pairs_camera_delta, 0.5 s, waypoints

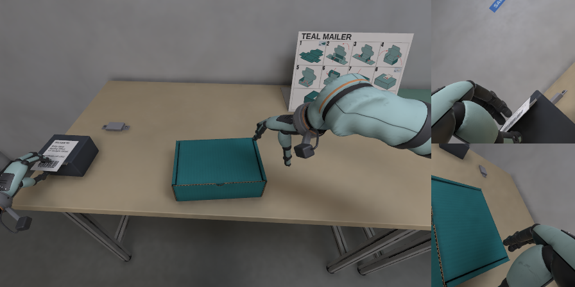R 132 12 478, 1 68 73, -58 -59 56, 81, tips 13 -10 103, 18 89 104, 3 90 106. L -469 66 557, 5 -8 100, -4 100 8, 21, tips 13 -23 105, 18 -56 105, 4 -56 105. Base. Head 0 40. Camera 529, 0 -69 -73

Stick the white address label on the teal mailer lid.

R: position x=+0 y=+0 z=+0 rotation rx=+0.0 ry=+0.0 rz=-0.1 grip=-1 thumb thumb_x=+0 thumb_y=+0 thumb_z=+1 index index_x=+0 index_y=+0 index_z=+0 middle middle_x=+0 middle_y=+0 middle_z=+0 | L: position x=+0 y=+0 z=+0 grip=-17 thumb thumb_x=-1 thumb_y=-9 thumb_z=+0 index index_x=+0 index_y=+10 index_z=+0 middle middle_x=+0 middle_y=+9 middle_z=+0 | base forward=+0 left=+0 turn_left=+0.0
